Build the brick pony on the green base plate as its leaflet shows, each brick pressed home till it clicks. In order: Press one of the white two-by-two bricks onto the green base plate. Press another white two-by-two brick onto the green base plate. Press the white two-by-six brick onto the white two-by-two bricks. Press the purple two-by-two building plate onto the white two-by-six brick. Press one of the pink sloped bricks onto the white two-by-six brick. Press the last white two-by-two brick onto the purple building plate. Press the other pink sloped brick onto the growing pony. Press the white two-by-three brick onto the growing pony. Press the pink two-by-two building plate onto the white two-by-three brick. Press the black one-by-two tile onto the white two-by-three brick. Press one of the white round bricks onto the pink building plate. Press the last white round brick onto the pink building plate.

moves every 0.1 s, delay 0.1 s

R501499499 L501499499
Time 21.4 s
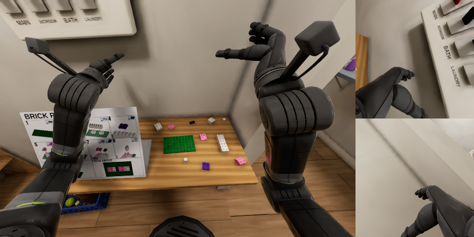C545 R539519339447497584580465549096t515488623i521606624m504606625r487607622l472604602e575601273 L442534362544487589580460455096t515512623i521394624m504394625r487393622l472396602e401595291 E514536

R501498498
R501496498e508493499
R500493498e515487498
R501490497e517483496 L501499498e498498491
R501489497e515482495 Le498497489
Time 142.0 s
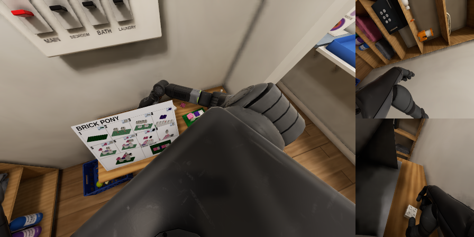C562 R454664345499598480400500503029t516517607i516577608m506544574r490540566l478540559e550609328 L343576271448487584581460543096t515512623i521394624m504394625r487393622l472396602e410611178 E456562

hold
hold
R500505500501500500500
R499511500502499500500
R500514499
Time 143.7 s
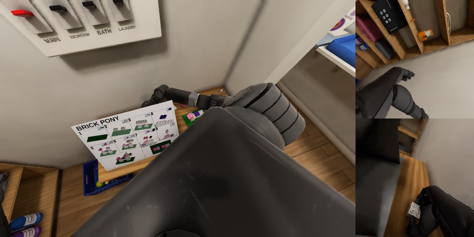C562 R454671345500598481400500503020t516520607i518565608m507544574r490540566l478540559e548611326 L343576271448487584581460543096t515512623i521394624m504394625r487393622l472396602e410611178 E456562

Rt501515496i501491495m500500497r500500497
Ri502489495m500500497l501501497
Ri502487495m500500497r500500497
Rt501512496m500500497r500500497l501500498
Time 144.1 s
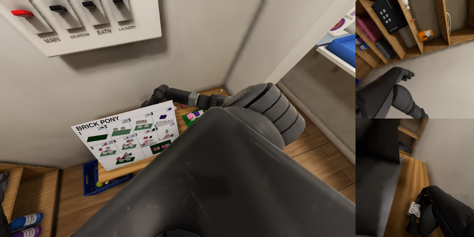C562 R454671345500598481400500503016t517524607i517566607m507544571r490540563l479540557e548611326 L343576271448487584581460543096t515512623i521394624m504394625r487393622l472396602e410611178 E456562

Rm500500497l500500498
Rm500500497r500500497l500500498
hold
Rt500511495i503487493m500500497r500501497l500501498
hold
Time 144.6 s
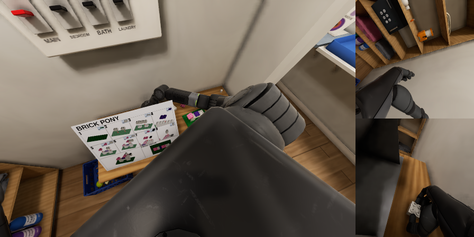C562 R454671345500598481400500503016t518525607i517566608m507544567r490540559l478540554e548611326 L343576271448487584581460543096t515512623i521394624m504394625r487393622l472396602e410611178 E456562

hold
R501498500i502487494m500501498r500501498l500501498
R501491500
R502484500499500500500
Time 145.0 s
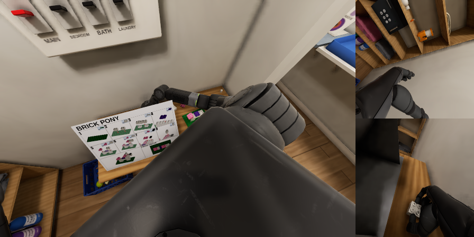C562 R454671345500598481400500503016t517525607i519567608m507544564r490541557l478541552e548611326 L343576271448487584581460543096t515512623i521394624m504394625r487393622l472396602e410611178 E456562

R510484501496500501500r500502499
R520490501493501502500
R534495502489502502500
R543496503486504503500
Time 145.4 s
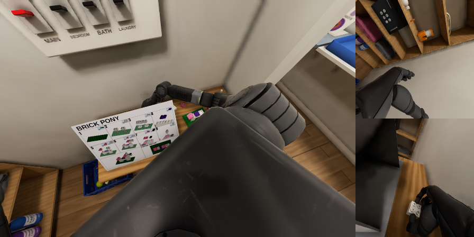C562 R458666345498597476400499503016t517525607i519567608m507545563r490543555l478542551e553609328 L343576271448487584581460543096t515512623i521394624m504394625r487393622l472396602e410611178 E456562

R550494505486507503500
R552491504489510502500
R553487503493515501500
R553483502498519499500
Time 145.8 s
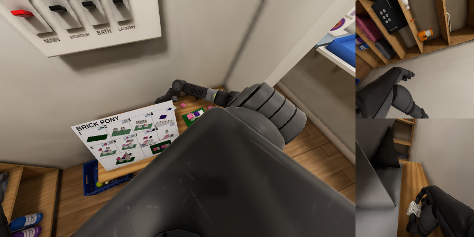C562 R475664346492592461401496511016t517525607i519567608m507545563r490543555l478542551e570604325 L343576271448487585581460543096t515512623i521394624m504394625r487393622l472396602e410611178 E456562

R551479500502523496500
R549477499504525495500e556441494
R543479498505523495500e545438497
R536482498505520495500e533456488
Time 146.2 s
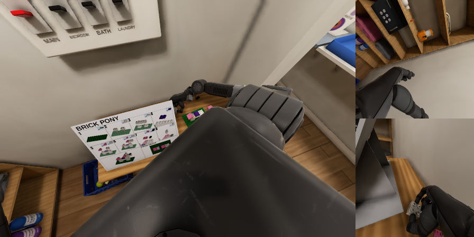C562 R499655347482592466410499544016t517525607i519567608m507545563r490543555l478542551e594586320 L342576271448486585581460543096t515512623i521394624m504394625r487393622l472396602e410611178 E456562

R533485498504519495500e527484468
R540490500504522495500
R550495501505525494500
R555504502506525493500
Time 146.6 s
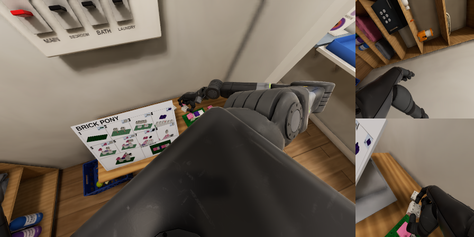C562 R515649346480595477427501569016t517525607i519567608m507545563r490543555l478542551e607576308 L342576271448486585581460543096t515512623i521394624m504394625r487393622l472396602e410610178 E456562

R552513503505523494500
R541516503504518495500
R528514502502513497500
R514509502501507498500
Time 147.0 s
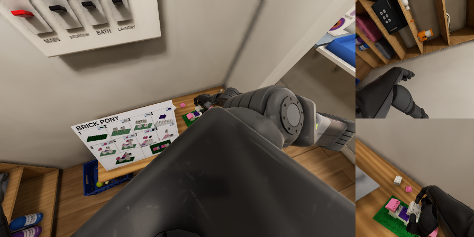C562 R535652348482598490452500588016t517525607i519567608m507545563r490543555l478542551e611582282 L342576271448486584581460543096t515512623i521394624m504394625r487393622l472396602e409611178 E456562

hold
R500500500
hold
R500500500
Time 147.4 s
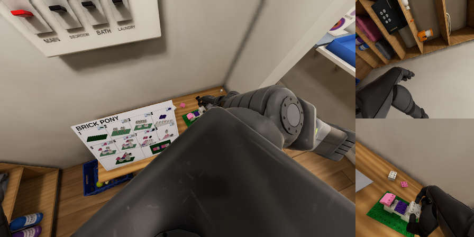C562 R539655348483598492458500591016t517525607i519567608m507545563r490543555l478542551e610584278 L342576271448486584581460543096t515512623i521394624m504394625r487393622l472396602e410611178 E456562

R499503500501502499500
R499507501502503499500
R499508501502503499500
R499508500
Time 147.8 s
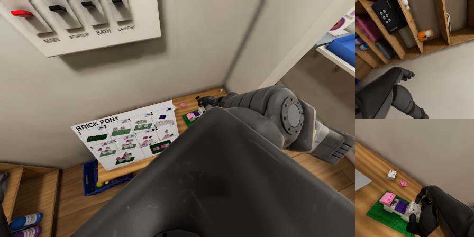C562 R539656348483598494460499592016t517525607i519567608m507545563r490543555l478542551e609586275 L342576271448486584581460543096t515512623i521394624m504394625r487393622l472396602e409611178 E456562

R498505499
R498502500
R499501500
R499502500
